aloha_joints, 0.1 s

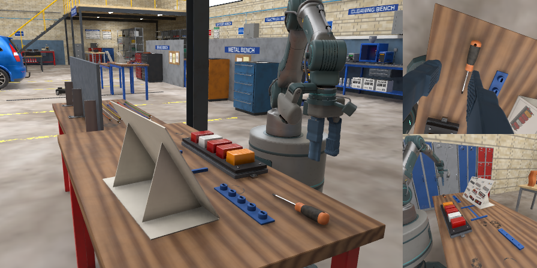R joints -53 36 80 0 64 146, 410 502 1030, 1 0 -100, 100 -5 1, 46. Torso joints 173. Base. Camera 1087 1058 1301, -50 -83 -25, -86 51 1
[-0.925, 0.622, 1.393, -0.008, 1.114, 2.554, 0.51, 0.173, 0.000, 0.000, 0.000]

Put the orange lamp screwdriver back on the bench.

[-0.925, 0.622, 1.397, -0.008, 1.114, 2.554, 0.51, 0.173, 0.000, 0.000, 0.000]
